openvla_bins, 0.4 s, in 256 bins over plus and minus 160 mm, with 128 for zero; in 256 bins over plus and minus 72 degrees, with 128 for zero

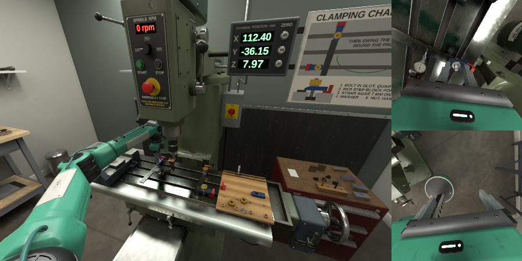R 538 168 42, 0 91 41, 85 22 -48, 110. L -227 171 872, 0 91 41, 4 -41 91, 33. Base. Head 32 24. Camera 552, 0 -91 -41

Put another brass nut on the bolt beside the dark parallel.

128 128 128 128 128 128 255 106 125 96 128 116 123 77 128 128 128 128 128
